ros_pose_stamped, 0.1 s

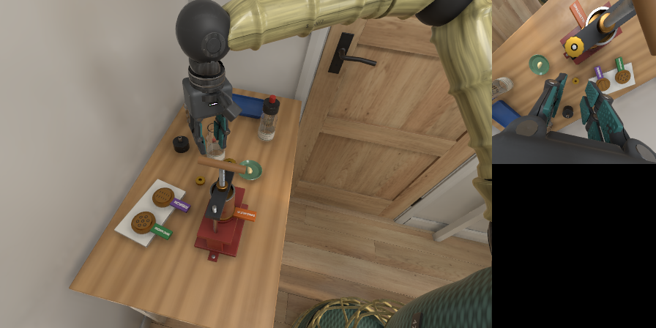R 738 -75 226, 1 1 -100, 54 84 1, 35. Camera 489 228 628, 28 -56 -78, -85 -52 7
pose: {position: {x: 0.7382, y: -0.0751, z: 0.2263}, orientation: {x: 0.282, y: 0.959, z: 0.006, w: 0.004}}
gripper: {position: 0.0354}

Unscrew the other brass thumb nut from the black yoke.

pose: {position: {x: 0.7196, y: -0.0712, z: 0.2500}, orientation: {x: 0.490, y: 0.872, z: 0.003, w: 0.001}}
